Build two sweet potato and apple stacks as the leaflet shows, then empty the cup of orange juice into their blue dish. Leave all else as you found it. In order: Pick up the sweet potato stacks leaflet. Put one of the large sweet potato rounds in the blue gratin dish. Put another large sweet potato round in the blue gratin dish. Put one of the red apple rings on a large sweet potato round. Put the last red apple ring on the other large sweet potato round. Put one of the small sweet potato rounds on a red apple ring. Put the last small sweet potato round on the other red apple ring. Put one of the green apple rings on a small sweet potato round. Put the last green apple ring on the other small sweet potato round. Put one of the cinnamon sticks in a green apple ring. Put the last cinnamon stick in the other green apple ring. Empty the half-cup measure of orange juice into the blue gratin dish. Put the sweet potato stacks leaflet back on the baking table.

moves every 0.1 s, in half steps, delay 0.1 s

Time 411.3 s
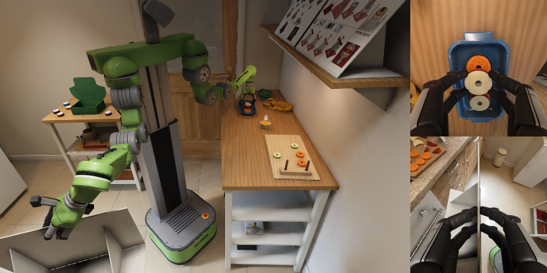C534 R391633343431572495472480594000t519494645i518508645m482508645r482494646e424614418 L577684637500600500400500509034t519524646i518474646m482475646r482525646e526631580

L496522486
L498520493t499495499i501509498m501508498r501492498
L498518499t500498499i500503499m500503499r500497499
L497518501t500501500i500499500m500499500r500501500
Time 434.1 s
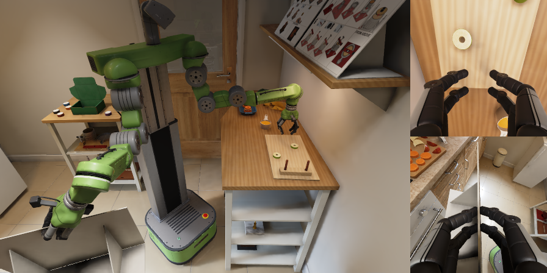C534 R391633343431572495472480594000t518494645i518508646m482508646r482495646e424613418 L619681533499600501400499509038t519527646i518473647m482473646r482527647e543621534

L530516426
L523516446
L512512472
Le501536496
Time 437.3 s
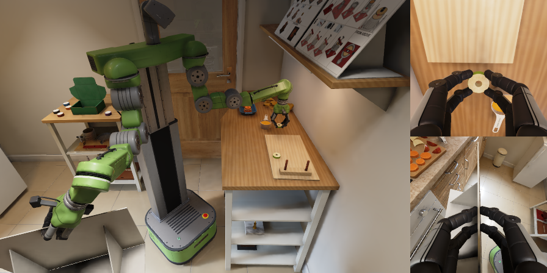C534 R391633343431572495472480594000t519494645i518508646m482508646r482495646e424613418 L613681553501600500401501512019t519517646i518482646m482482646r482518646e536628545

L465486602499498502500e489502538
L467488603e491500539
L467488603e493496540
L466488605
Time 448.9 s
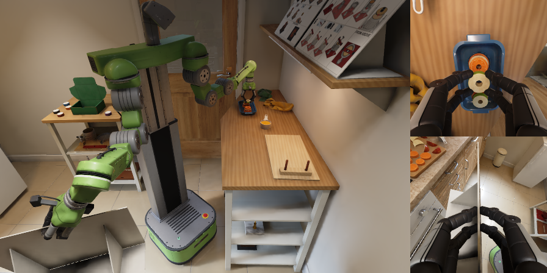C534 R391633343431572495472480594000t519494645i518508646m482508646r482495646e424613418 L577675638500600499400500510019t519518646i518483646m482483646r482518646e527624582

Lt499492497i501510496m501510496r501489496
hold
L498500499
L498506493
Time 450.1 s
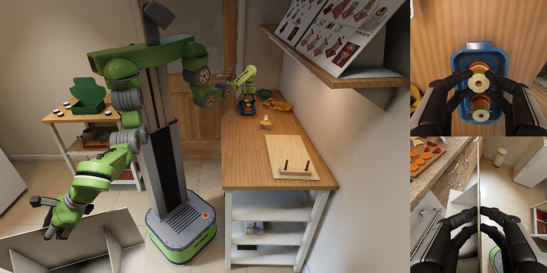C534 R391633343431572495472480594000t519494645i518508646m482508646r482495646e424613418 L577683634500600500401500510020t519518646i518482646m482482646r482518646e526629578

L497504501500496500500t500502500i500498500m500498500r500502500
Lt500502500i500498500m500498500r500502500
L500496500500498500500t500506500i500494500m500494500r500506500
L505478498t500507500i500493500m500492500r500507500
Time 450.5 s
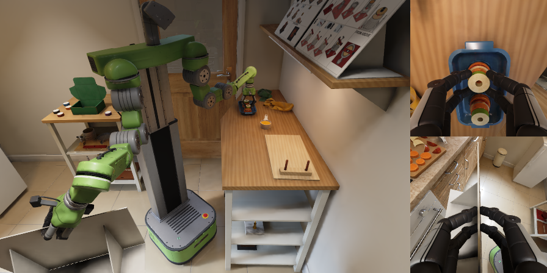C534 R391633343431572495472480594000t519494645i518508646m482508646r482495646e424613418 L577684634500600500400500508025t519521646i518480646m482480646r482521646e526630578

L517460489t500505500m500494500r500505500
L535460459t500502500i500497500r500502500
L551472426t500498501i500502501m500502501r500497501
L551482406500500500500t500492501i500507501m500504501r500496501
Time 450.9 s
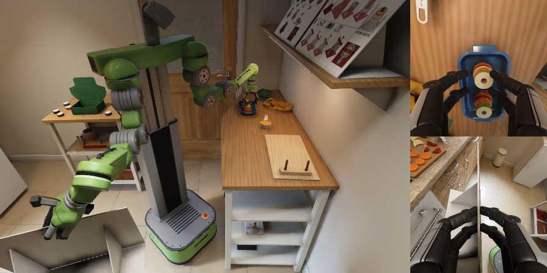C534 R391633343431572495472480594000t519494645i518508646m482508646r482495646e424613418 L581678630500600500400500508038t519527646i518473646m482474646r482527646e528626576

L544484397t500496500i500504500m500504500r500495500
L537484392t500494500i500505500m500506500r500494500
L531486392t500498499i500502499m500502499r500497499
L526490393t500494498i500506498m500507498r500493498e494502449
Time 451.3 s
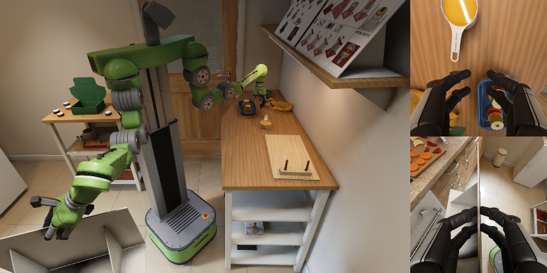C534 R391633343431572495472480594000t519494645i518508646m482508646r482495646e424613418 L591675609500600501400500508027t519522647i518478646m482478647r482522647e529625565

L522492391t500498500i500501500m500502500r500497500e496504450
L521492389t500499500i500501500m500502500r500498500
L521490389t500497499i500505499m500506498r500494498
L519492388t499500500i500499500m500500501r500499500
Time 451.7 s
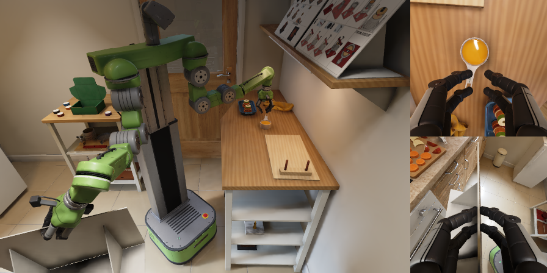C534 R391633343431572495472480594000t519494645i518508646m482508646r482495646e424613418 L597672585500600501400500508020t519518646i518481646m482481646r482518646e528626555

Re501496498 L517492388t500497499i500504499m500504499r500495499e502504458
L515494389498502499500t500502501i500499501m500497501r500503501e501506460
L515494389r500503501e505500461
L512492390m500498501e505500461
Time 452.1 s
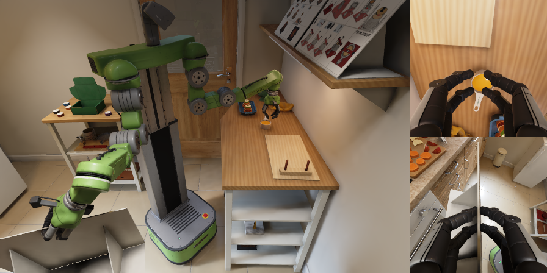C534 R391633343431572495472480594000t519494645i518508646m482508646r482495646e424613418 L601671561500600501400500508016t519516645i518484645m482484646r482514645e527626545

L512494390i500499501m500499501e509502461
L511494388e509496461
L509494387e512490460
L507496388e514490460
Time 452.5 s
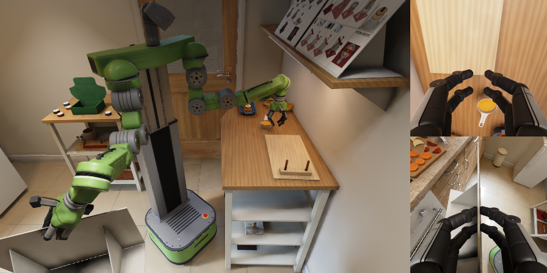C534 R391633343431572495472480594000t519494645i518508646m482508646r482495646e424613418 L604670537500600501400500509020t519518646i518482647m482482647r482518646e529625537

Rt499512494i501478487m501476486r501520489 L504496389e516492459
L504494389
L502494389
L500496388
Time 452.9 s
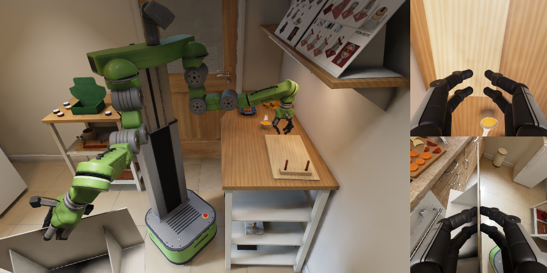C534 R391633343431572495472480594000t518494645i518508645m482508646r482495646e424613419 L605669513500600501400500509020t519518646i518482647m482482647r482518646e531623528

L497498387
L494496388498502499500
L490496389
L482498392
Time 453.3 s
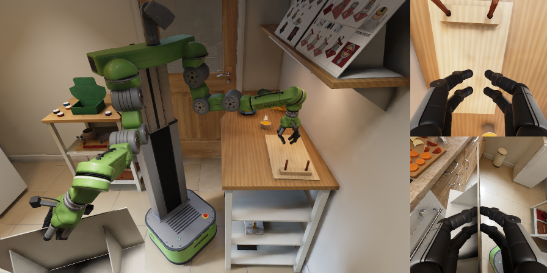C534 R391633343431572495472480594000t518494645i518508645m482508646r482495646e424613419 L605668489500600501400500509020t519518646i518482647m482482647r482518646e535620518

L474500396
L467502417
L464504443e488504473
L474502472e492508487
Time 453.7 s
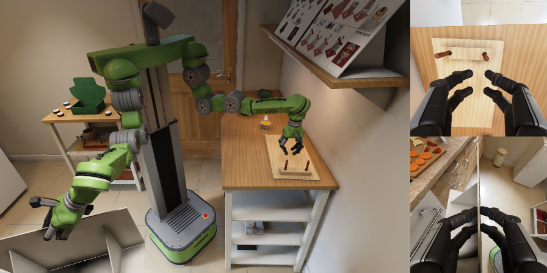C534 R391633342431572495472480594000t518494645i518508645m482508646r482495646e424613419 L600669467500600501400500509020t519518646i518482647m482482647r482518646e535617508

Le499504496
hold
hold
hold
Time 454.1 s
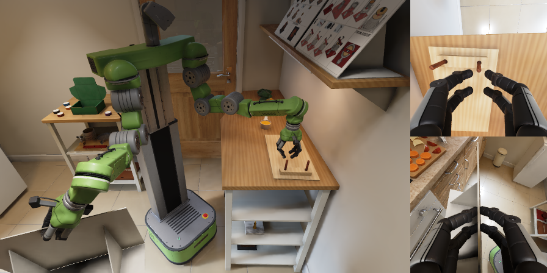C534 R391633343431573495472480594000t518494645i518508645m482508646r482495646e424613419 L597669463500600500400500509020t519518646i518482647m482482647r482518646e533618506

hold
L501498504
hold
hold
